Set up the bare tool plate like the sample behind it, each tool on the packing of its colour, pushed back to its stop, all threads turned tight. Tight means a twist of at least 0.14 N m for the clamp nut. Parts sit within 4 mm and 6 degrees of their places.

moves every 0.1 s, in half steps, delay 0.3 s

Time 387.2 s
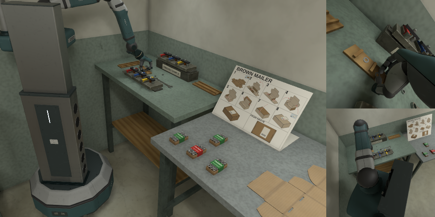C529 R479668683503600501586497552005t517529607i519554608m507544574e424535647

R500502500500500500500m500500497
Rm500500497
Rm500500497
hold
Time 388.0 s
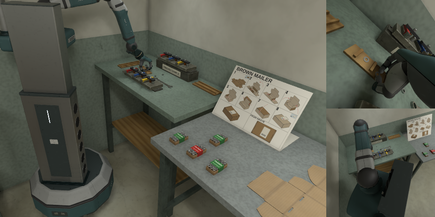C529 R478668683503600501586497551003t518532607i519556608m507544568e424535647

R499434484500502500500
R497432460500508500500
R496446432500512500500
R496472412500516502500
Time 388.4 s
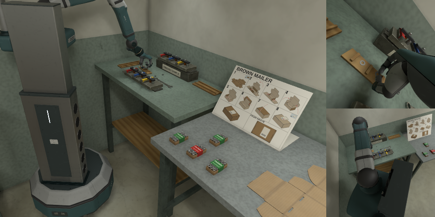C529 R478661683503600501586497551003t518532607i519556609m507544566e422529646

R494492399500518502500
R494500397500520500500
R494500401500518500500
R496500410500518500500
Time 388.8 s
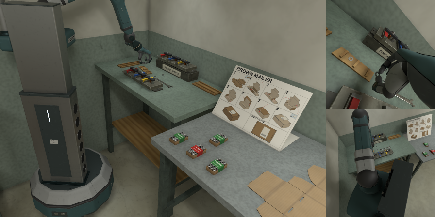C529 R477650670503600501590497544003t518532606i519557609m507545565e421517638

R497500422500516502500
R498500438498512502500
R499500454498508500500
R498500466500506500500
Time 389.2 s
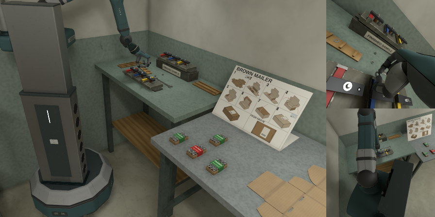C529 R476650650503600501595497531003t518532606i519557609m507545565e423514628

R499500480500504500500
R501500490
hold
hold
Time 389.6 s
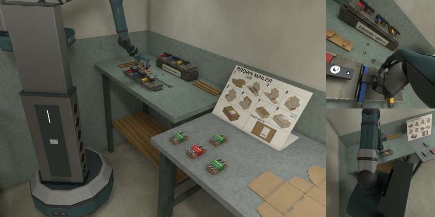C529 R475650640502600501597498524003t518532606i519557609m507545565e424513623

hold
R498504500500500494500
R496508500501500490500
R496514500
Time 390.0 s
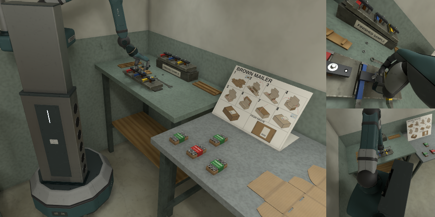C529 R475650638502600500597498524003t518532606i519557609m507545565e424513622

R498518500500500498500
R500518500500500498500
R500512500t499501499
R500506500
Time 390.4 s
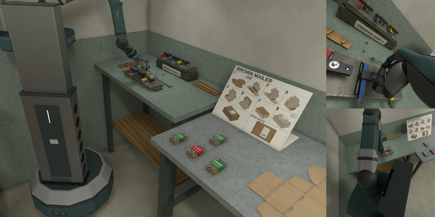C529 R475652638506600501597494524003t518532606i519557609m507545565e425515622

hold
R500500500
hold
Ri501496498
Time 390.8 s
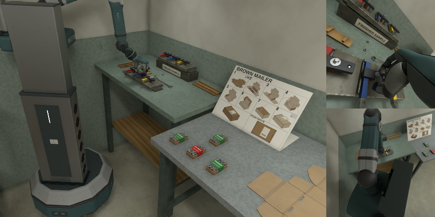C529 R475654638507600501597493524004t517532607i519556609m507545565e427518623

Rt500500499i500499499
Rt500499500i500501500
Rt500496500i500503500
Rt500495500i500506500
Rt500496500i499510499m500499504
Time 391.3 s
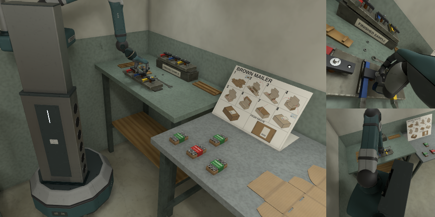C529 R475654638507600501597493524004t517532607i519556609m507545565e427518623

Rt500499500m500499507
Ri499504500m500499507
Ri499501500m499500505
Rm499500503
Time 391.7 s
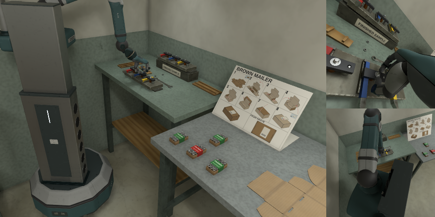C529 R475654638507600501597493524011t517527606i519562608m507544565e427518623

R500498500
R500488500
R500478504m500500501
R498472526500494502500
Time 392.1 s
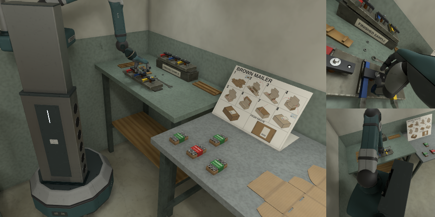C529 R475654638507600501597493524013t517527607i517566608m506543573e427518623

R499474552500488502500
R499482578500484502500
R498492596500480502500
R497498606500478502500
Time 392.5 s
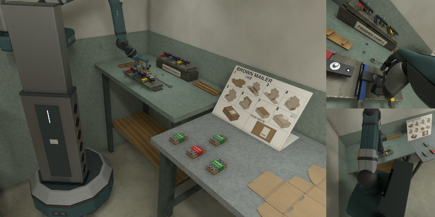C529 R475650640507600501596493526013t517527607i517566608m506543574e425514623

R497500608500478502500
R497500610500478502500
R495500610500480502500
R495504608500482502500
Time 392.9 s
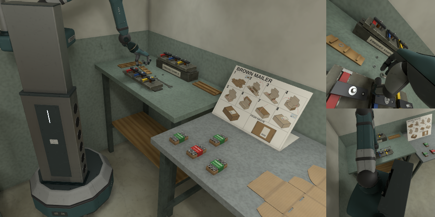C529 R475648659505600501592495539013t517527607i517566608m506543574e421513633

R495510604500482502500
R495530582500486502500
R496548558500490500500
R498556530
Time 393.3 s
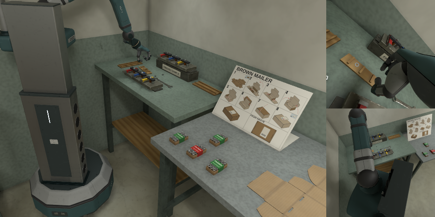C529 R475648681504600501585496552013t517527607i517566608m506543574e418517644

R499552512
R498538502
R498524500
R500510500
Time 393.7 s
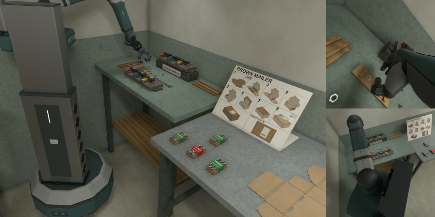C529 R474657694503600501581498558013t517527607i517566608m506543574e418527651

hold
hold
R500508500
R500514502
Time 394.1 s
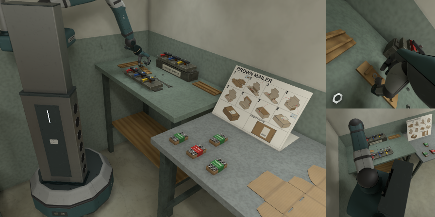C529 R474663695503600501581497558013t517527607i517566608m506543574e420532652

R500516502
R500516502
R500514500
R500510500
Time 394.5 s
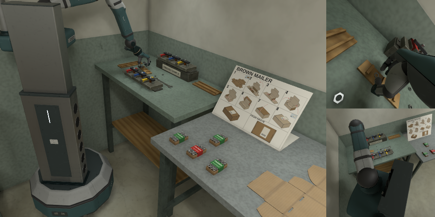C529 R474665695503600501581497558013t517527607i517566608m506543574e420534652

hold
hold
R500504500
hold
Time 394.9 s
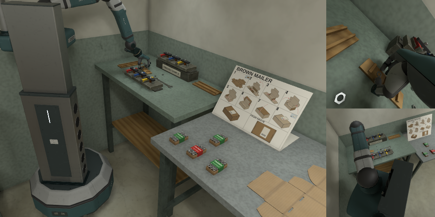C529 R474668695503600501581497558013t517527606i517566608m506543574e420536653

hold
Rt501505500i501495500
hold
R500502500t500505500
Ri500495500
Ri500495500
Rt500498500i500495500
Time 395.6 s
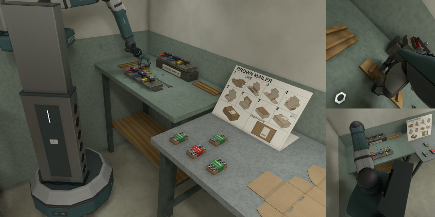C529 R474668695503600501581497558009t518530606i518563608m506543574e420536653

Rt500496500i501495500
Ri501495500
Ri501495500
Ri500495500
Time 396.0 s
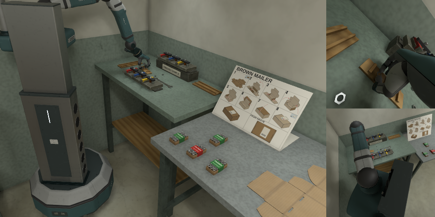C529 R474668695503600501581497558004t517532606i518559608m506543574e420536653

Rt500501500i500499499
Rt500504499i500498498m500500498
Rm500500497
Rt501504499i501496498
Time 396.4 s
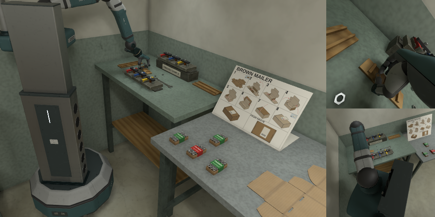C529 R474668695503600501581497558005t517528606i519554608m506543574e420536653

R500502500i501496498m500500497
Rm500500497
Rt500502498m500500497
R500496500
